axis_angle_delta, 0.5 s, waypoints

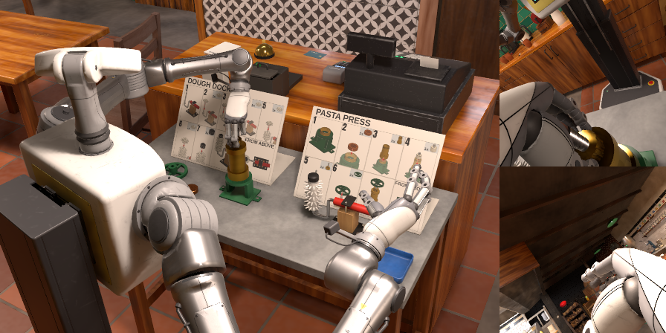R 453 -436 447, 79 62 2, 55 -72 43, 104, tips 9 -10 133, 25 112 135, 7 113 135, -11 113 131. L 636 219 215, 1 -1 -100, 82 58 0, 33, tips 15 -26 134, 25 -75 135, 6 -75 135, -11 -47 60. Base. Camera -427 -936 1174, 58 59 -56, 69 -72 -6

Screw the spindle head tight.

right position: -0.1 0.1 0.0; rotation: -0.54 -0.73 0.42 0.1; index: 0.0 0.0 0.0; ring: 0.0 0.0 0.0
left position: -0.1 0.0 0.0; rotation: 0.16 0.09 -0.98 4.7; gripper: 3.6; thumb: 0.0 0.1 0.0; index: 0.0 -0.2 0.0; middle: 0.0 -0.2 0.0; ring: 0.0 0.1 0.0
base: 0.0 0.0 0.0
